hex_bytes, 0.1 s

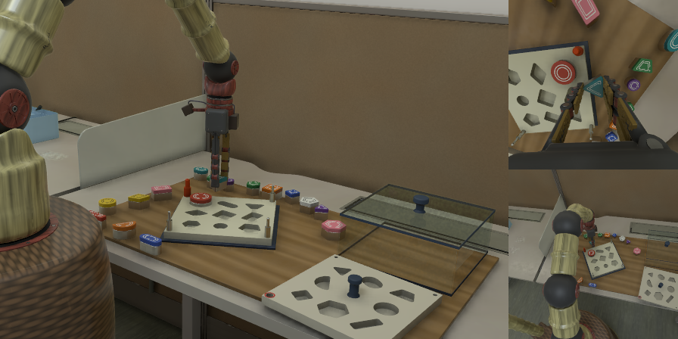R -73 483 1424, -1 100 0, 14 0 99, 38. Base. Camera 564, 1 31 95, 100 -4 0

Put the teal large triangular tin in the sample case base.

7227767FC8038087DBC05800800800
